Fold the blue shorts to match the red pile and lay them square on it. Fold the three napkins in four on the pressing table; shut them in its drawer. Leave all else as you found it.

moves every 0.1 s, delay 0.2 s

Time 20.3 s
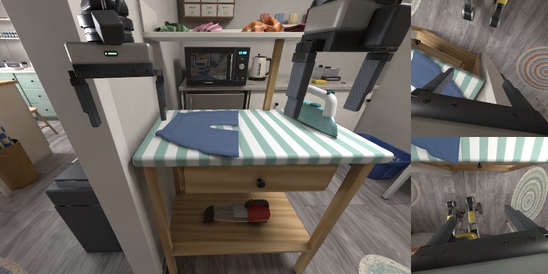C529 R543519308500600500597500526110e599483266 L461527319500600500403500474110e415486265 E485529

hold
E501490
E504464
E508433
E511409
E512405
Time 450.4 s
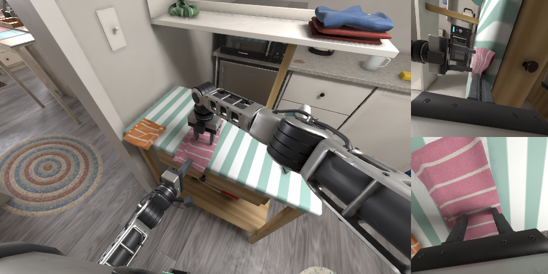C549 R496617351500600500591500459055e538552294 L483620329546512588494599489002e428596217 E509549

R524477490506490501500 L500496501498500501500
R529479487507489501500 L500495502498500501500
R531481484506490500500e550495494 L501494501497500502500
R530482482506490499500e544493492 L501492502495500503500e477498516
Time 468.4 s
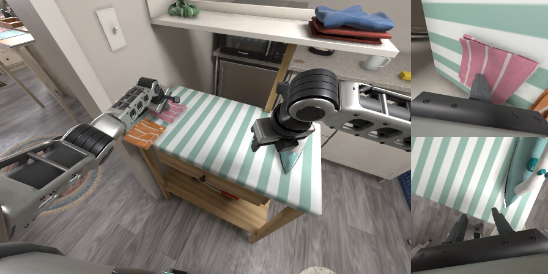C549 R538583316503595530599492514055e604542276 L451616404508584554456552426000e430567303 E509549

R499485498504491501500 L501455480504491494500
R499483497504491501500 L501454477504490493500
R498483497504491501500 L502454477505489493500
R498484497504491500500 L501454479505489494500
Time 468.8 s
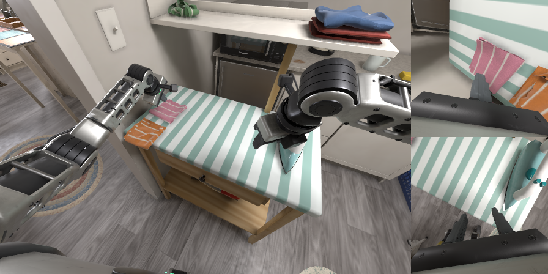C549 R538577316499594535596491525055e606539275 L451598397508580560468559426000e420570298 E509549

R499484496504490500497 L501454481504489494500e493497499
R498484496504490501500 L500453484504490494500
R498484497504491501500 L500452488505491494500
R498484497505492501500 L499451493505493496500
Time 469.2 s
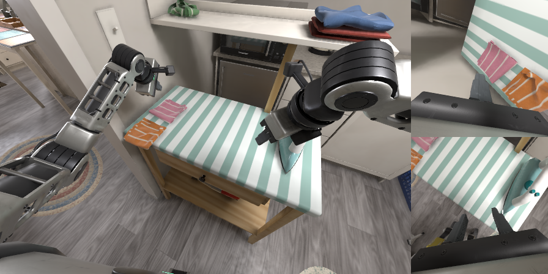C549 R537570314493591540592490538052e608536272 L451577387505574567486567427000e416571296 E509549

R497484497506492501500 L499451495505496499500
R497485498506491501500 L499450496506497500500
R497485498506491501500 L499450496506497500500e502478514
R496485498506492501500 L499449497506497500500e502475515
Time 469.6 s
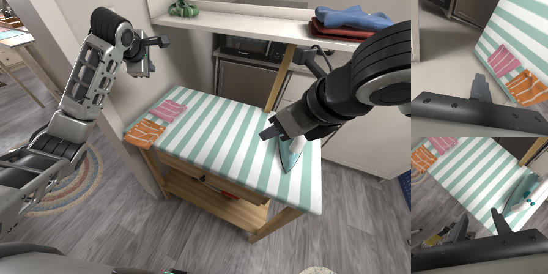C549 R536563313486588546586488549052e611534270 L451556383502569573498573431000e417566300 E509549

R495485498507492500497 L498449497506497500500
R496486498506493500500 L499452498505498500500
R497487498506493501500 L499456500505498500500
R497491499504494501500 L500466500504498500500
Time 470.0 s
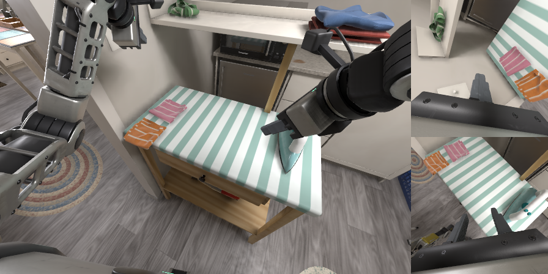C549 R534556312479583552579483559050e613532267 L450533381499562579501579438000e418556306 E509549

R497494499503496501500 L500477500
L500488501501499501500
hold
L500500500
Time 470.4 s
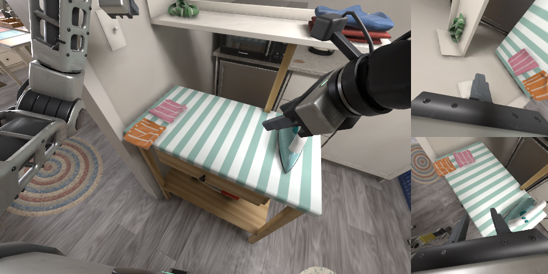C549 R533551311474579555574480564049e614531265 L450518381497557582502582443000e421547311 E509549

R500500500
hold
hold
B504500495
B516500481
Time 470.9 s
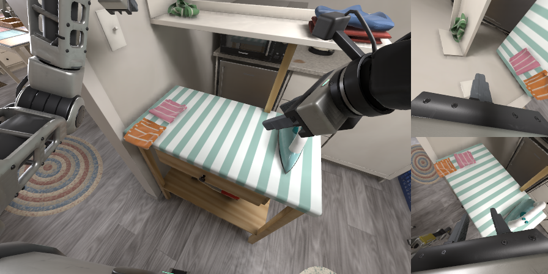C549 R533551311473579556574480564049e614531265 L450517381496557582502582443000e422546311 E509549

L502501502 B531499463
B542498450
L503502503500500500500 B545498447
R501500500 B539498453
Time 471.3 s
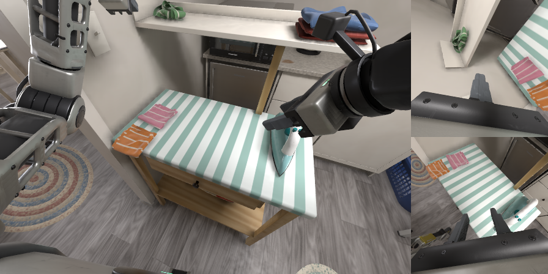C548 R533551311473579556574479564049e613531266 L450517381496557582502582443000e420546308 E509549

B527499467
B511500486
R498499498 L497498497
hold
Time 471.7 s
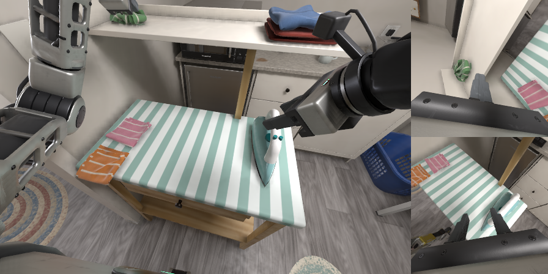C549 R533551311473579555574480564049e614531264 L450517381496557582502582443000e421546309 E509549

hold
hold
hold
hold
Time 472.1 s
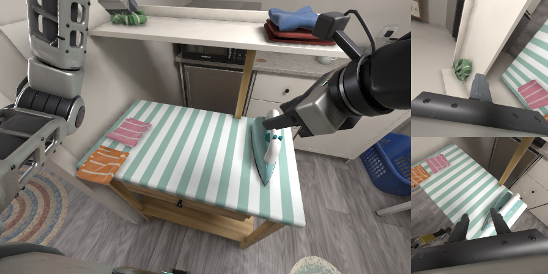C549 R533551311473579556574480564049e614531265 L450517381496557582502582443000e422546311 E509549

E500498
E503483
E507458
E511437
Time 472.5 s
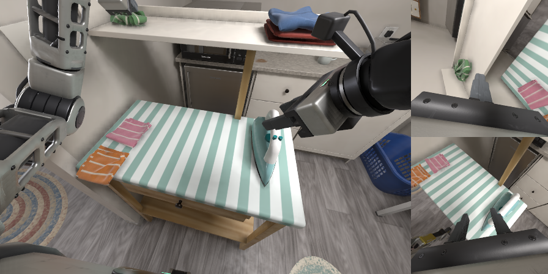C548 R533551311473579556574480564049e614531265 L450517381496557582502582443000e422546311 E509548

E511435
E508455
hold
hold
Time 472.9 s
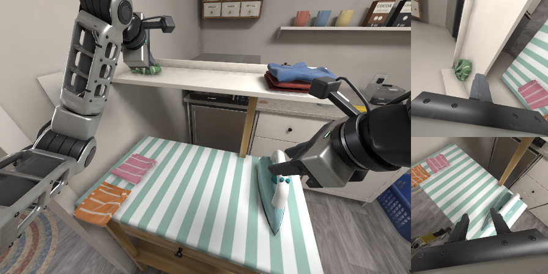C534 R536556307476579557576480561049e615536257 L456522380499557582500582443000e425552311 E511534

hold
hold
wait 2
L499500505500499500510
L498500512500498500520
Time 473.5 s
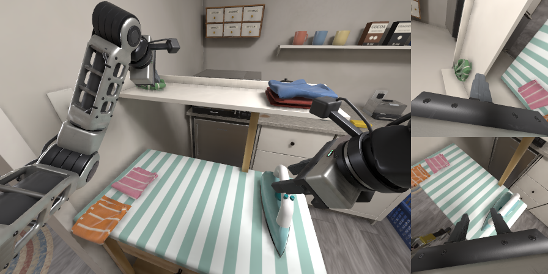C532 R537557306476579557577480560049e616537256 L458523380500557582499582443000e426553311 E512532

L497500519501497500500
L496500524501496500515
L495500528501495500500
L494500529501494500516
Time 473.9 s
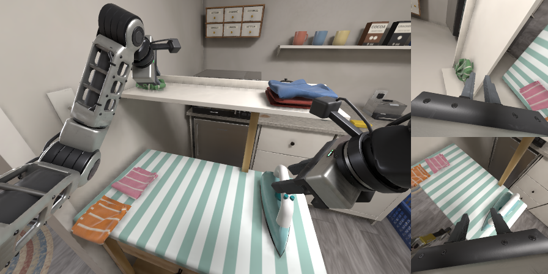C532 R537557306476579557577480560049e616537256 L457523385498556583501583444020e427551312 E512532

L494500529501494500500
L494499530502494500516
L493500530502494500500
L493501529501495500508
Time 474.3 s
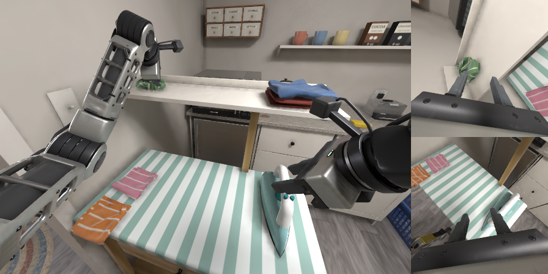C532 R537557306476579557577480560049e616537256 L454523397491556583506583445051e431547313 E512532

L493502528501495500500
L493504528502496500504
L493507528502497500500
L493511527502497500503
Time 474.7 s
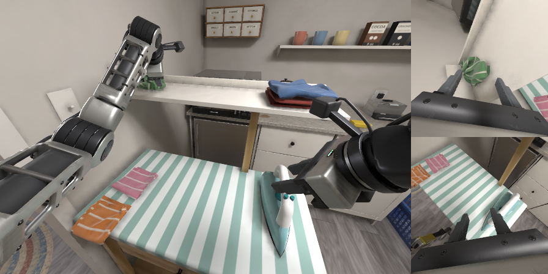C532 R537557306476579557577480560049e616537256 L451524410484555582510584446075e436540315 E512532

L494512525
L494510523501498500500
L496507519
L497504512
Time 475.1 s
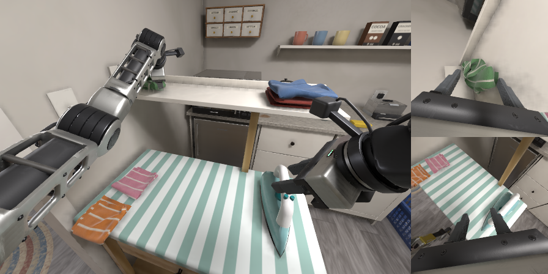C532 R537557306476579557577480560049e616537256 L448528422480553583512585449082e442533315 E512532

L498502506
hold
hold
hold
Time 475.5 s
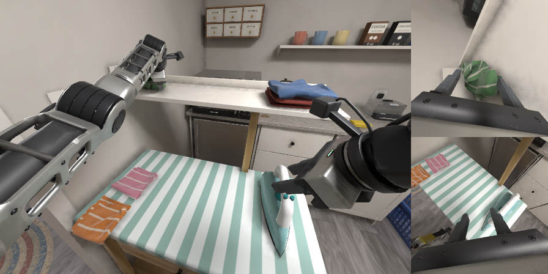C532 R537557306476579557577480560049e616537256 L447530428479552583513585449082e447524315 E512532

hold
hold
L500500499
hold
hold
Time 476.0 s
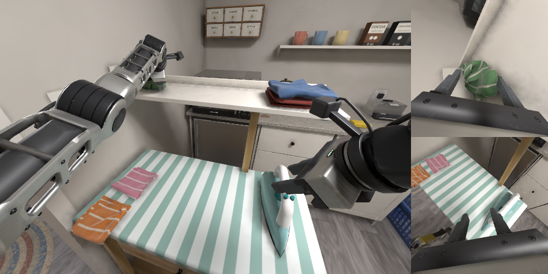C532 R537557306476579557577480560049e616537256 L447530428479552583513585449082e447524315 E512532

hold
L500501500
L499502501
L499503501
L500504501
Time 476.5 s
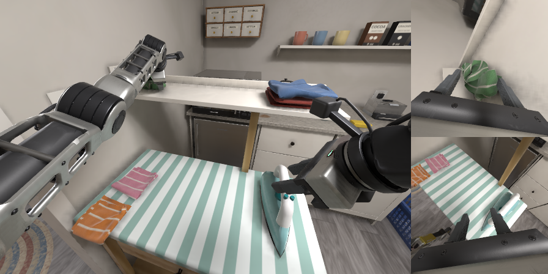C532 R537557306476579557577480560049e616537256 L447530428479552583513585449082e447525315 E512532

L499505502
L499507502
L500501500
hold
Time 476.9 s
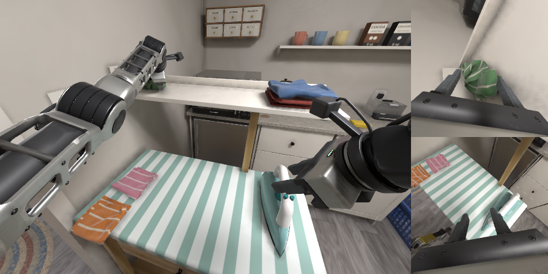C531 R537557306476579557577480560049e616537256 L447531428479552583513585450081e447524315 E512532

L500501500500500500500
L500501500
hold
hold
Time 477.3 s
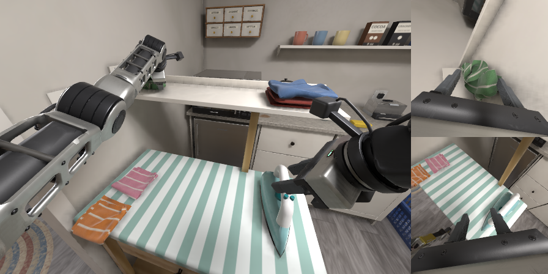C532 R537557306476579557577480560049e616537256 L447531428479552583513585449082e447525315 E512532

L500503500
hold
hold
hold
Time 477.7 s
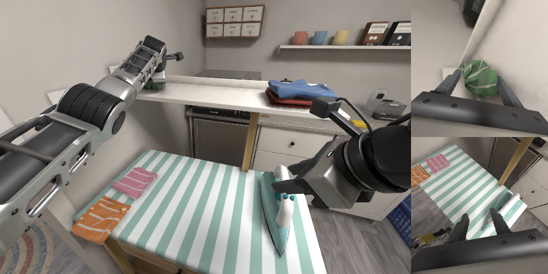C531 R537557306476579557577480560049e616537256 L447531428479552583513585450081e446525315 E512532

hold
L500504500499501500500
L500504500499502500500
L500504499500503500500
L501503496500504500500
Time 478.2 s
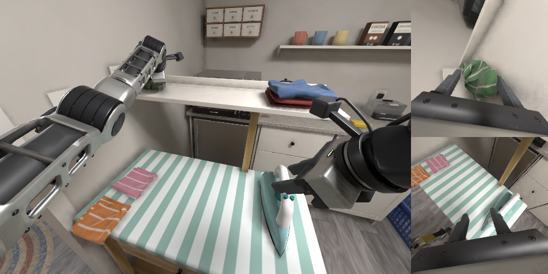C531 R537557306476579557577480560049e616537256 L447531428480552583512585449081e446526315 E512532

L501504494499505500500
L502504492499505500500
L502503489499504500500
L503503486499504500500
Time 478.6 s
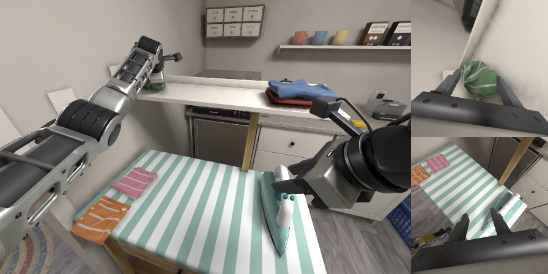C531 R537557306476579557577480561049e616537256 L447531426485552584508586449081e442532316 E512532

L503503486499504500500
L503503488499503499500
L502503491499502499500
L501504495
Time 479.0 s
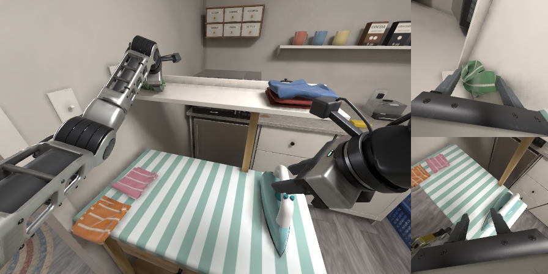C531 R537557306476579557577480561049e616537256 L449531420490552585505586449081e437540315 E512532

hold
hold
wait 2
L503503499499501500500
L507504498499502500500
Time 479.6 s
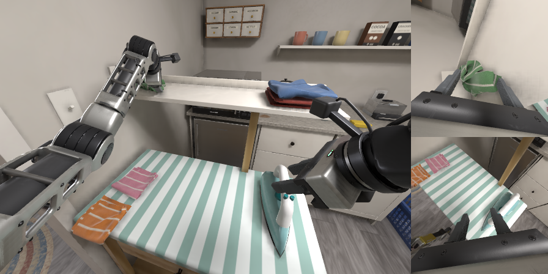C531 R537557306476579557577480560049e616537256 L449531418492552585505586448081e435543315 E512532

L513504497499504500500
L518504495499505500500
L521504494499505500500
L522504493499506500500
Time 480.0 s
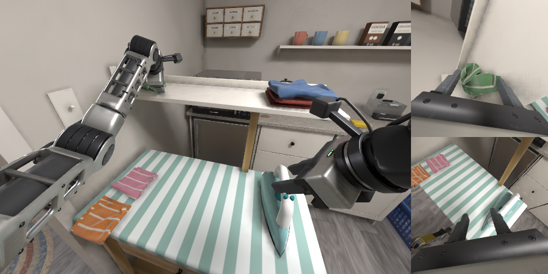C531 R537557306476579557577480560049e616537256 L453531417495552585503585448081e436544315 E512532

L522504493499506499500
L522504493499506499500
L522505493499506500500
L523505493499506500500
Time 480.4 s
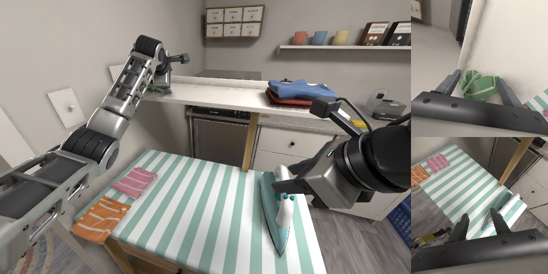C531 R537557306476579557577480560049e616537256 L462531413502552585498585448081e437546314 E512532

L523505493499506499500e502504499
L523505493499506499500
L522505492499506500500
L523505492499506500500
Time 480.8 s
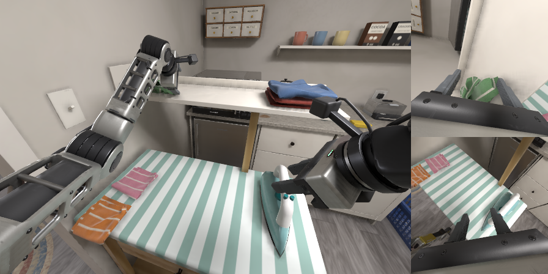C531 R537557306476579557577480560049e616538256 L471531410509552585494585448081e439548314 E512532

L522505493499506499500
L522505493499506499500
L522505492499505500500
L523505492499505500500
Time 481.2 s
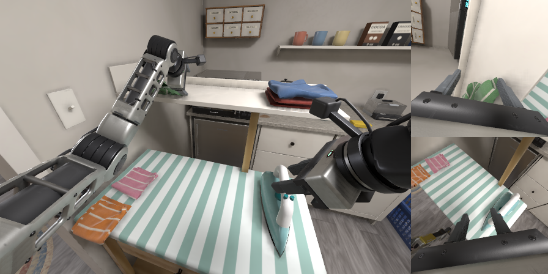C531 R537557306476579557577480560049e616537256 L480531406517552584489585449081e441549314 E512532

L523505492499506499500
L523505492499506499500
L522505492499505500500
L523505492499505500500
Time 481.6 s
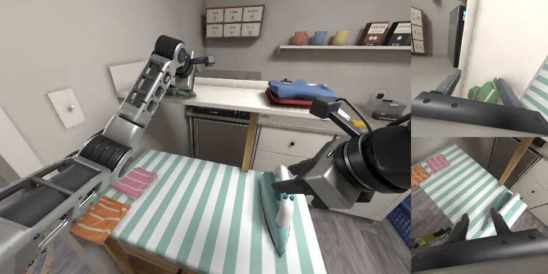C531 R537557306476579557577480560049e616538256 L489531403523552582485585450081e444550314 E512532

L523505491499506500500
L522505491499506499500
L521505492499505499500
L519505493499505500500
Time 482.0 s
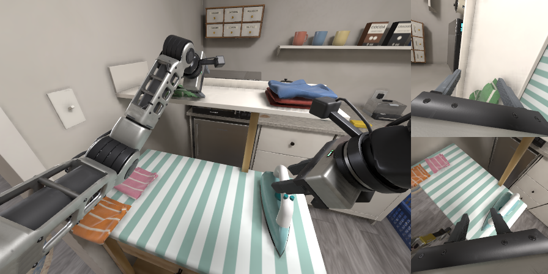C531 R537557306476579557577480560049e616537256 L498531399529552580481585451081e448551313 E512532

L516505494499504500500e502500500
L512505496499503500500
hold
L504505500
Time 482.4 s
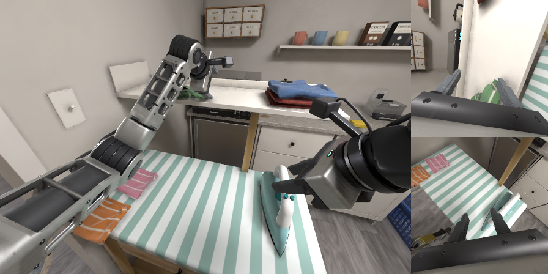C531 R537557306476579557577480560049e616537256 L504531396534552578478585453081e450551313 E512532

hold
hold
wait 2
L502502500499498499500
L502499499498495499500
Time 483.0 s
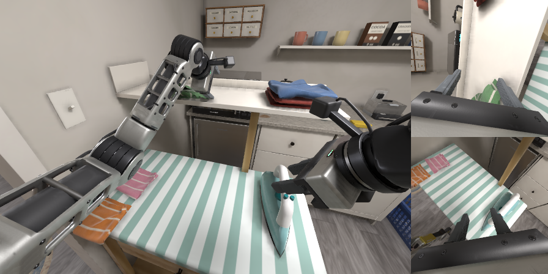C531 R537557306476579557577480560049e616537256 L505531395535552578478585453081e450551313 E512532

L502498499499492499500
L500496500500489499500
L498495501500487499500
L497497501499486500500
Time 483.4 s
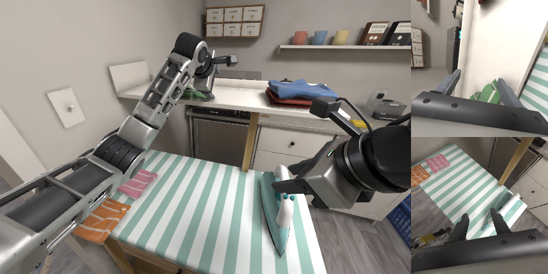C532 R537557306476579557577480560049e616537256 L506531395529553579482585450082e452550313 E512532

L496499502499486500500
L496498502500486500500
L496499502499486501500
L497499501499486500500
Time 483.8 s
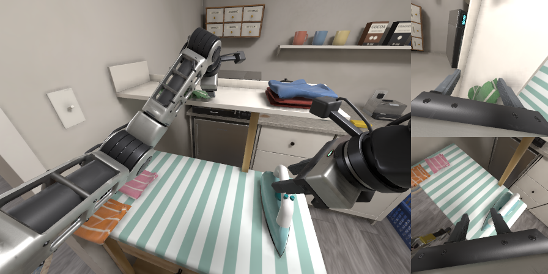C532 R537557306476579557577480560049e616537256 L504529396513554583493584447082e457547313 E512532

L496500501500486500500
L496500502500486500500
L495501502499486500500
L495502502500486500500
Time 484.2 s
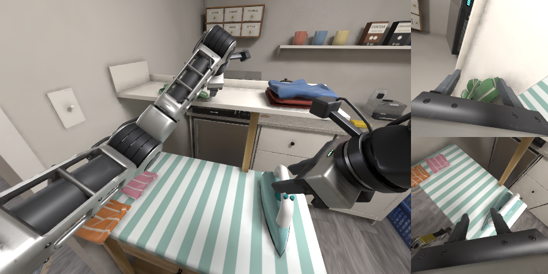C532 R537557306476579557577480560049e616537256 L503529396495554584505584446082e462543312 E512532

L496503503500486500500
L496503503499486500500
L495503503499487500500
L495503503500488500500
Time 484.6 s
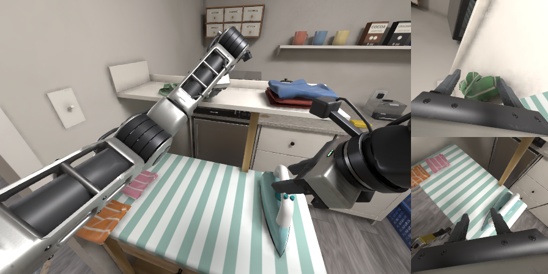C532 R537557306476579557577480560049e616537256 L500530398477555580517583448082e469537311 E512532

L497503502500491500500
L498502501500494500500
hold
hold
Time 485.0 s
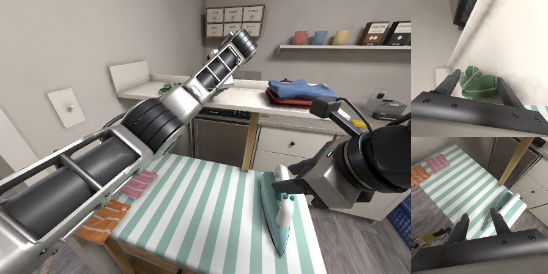C532 R537557306476579557577480560049e616537256 L499531399463556574526583451082e475529308 E512532

hold
L498503502500499501500
L496503502500499502500
hold
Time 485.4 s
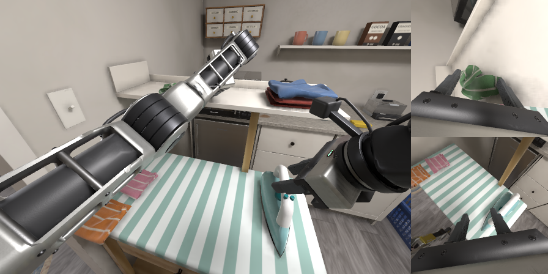C531 R537557306476579557577480560049e616537256 L498531399461555574527583452082e476527307 E512532

L498504502
hold
hold
L500504501500502500500
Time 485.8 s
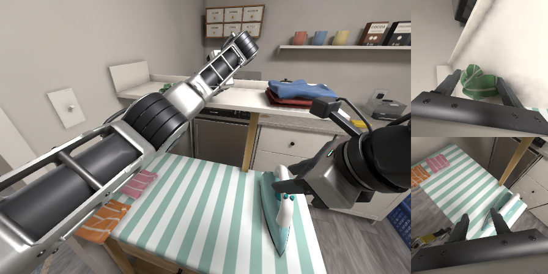C531 R537557306476579557577480560049e616537256 L498531399460555574526584452081e476527307 E512532

L500504501500504500500
L502504502499506500500
L503504502499509500500
L505504501500510500500
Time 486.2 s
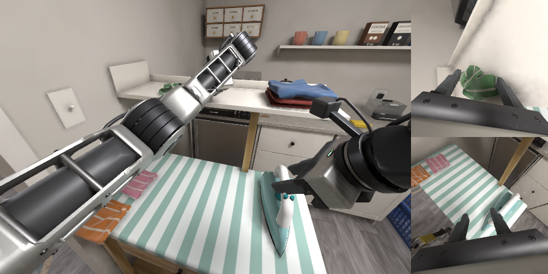C531 R537557306476579557577480560049e616537256 L498531399463554575524584451081e475530308 E512532

L506504501500511500500
L507504501499512500500
L506504501499511500500e487512503
L506504500499511500500e487511503
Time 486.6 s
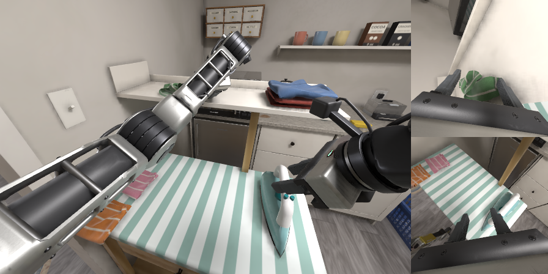C531 R537557306476579557577480560049e616537256 L500531399475554580516584448081e470536310 E512532

L506504500499511500500e489511502
L507504500499511499500e490511501
L507504499499512499500e490510502
L507504499499512500500
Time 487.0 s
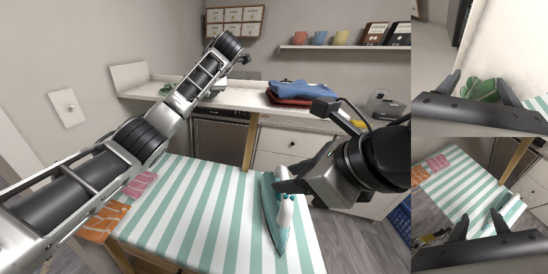C531 R537557306476579557577480560049e616538256 L502531399488554583507584446081e465540312 E512532

L507504499500511500500
L508504498500511500500
L507504497499512500500
L507504497499512499500
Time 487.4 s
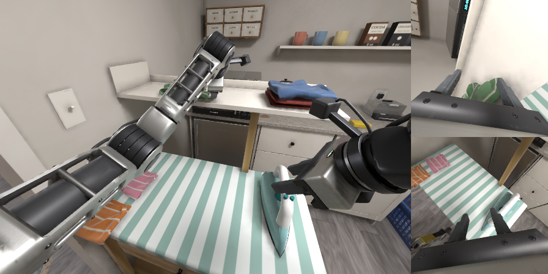C531 R537558306476579557577480560049e616538256 L505531398502554584498584446081e462544312 E512532

L507504496499511499500
L508504495499511500500
L508504495499511500500
L507504495499512500500
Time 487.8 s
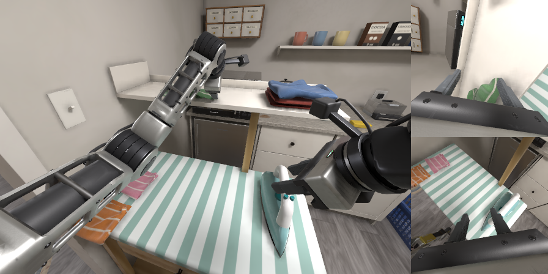C531 R537558306476579557577480560049e616538256 L508531396516554582489584447081e459547313 E512532

L507504494499512500500
L508503493499511500500
L508504493499511500500
L508504493500512500500
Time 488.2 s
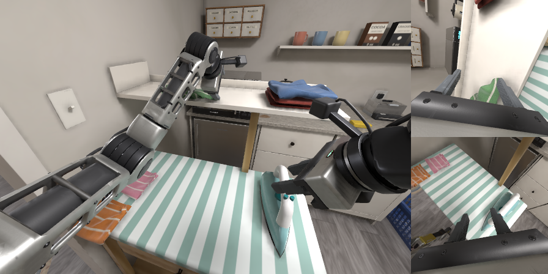C531 R537558306476579557577480560049e616538256 L511531394530555578480584449081e456549313 E512532

L509503492500512500500
L509504491499511500500
L509504490499511500500
L509504489499511500500e494502501
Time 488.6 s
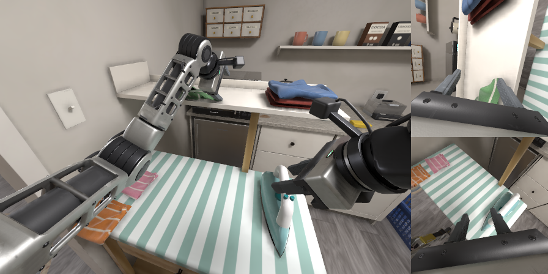C531 R537557306476579557577480560049e616538256 L514531391542554573471584454081e455551313 E512532

L508504490499510500500e495503500
L506503492499508500500
L505503494499506500500
L504504497
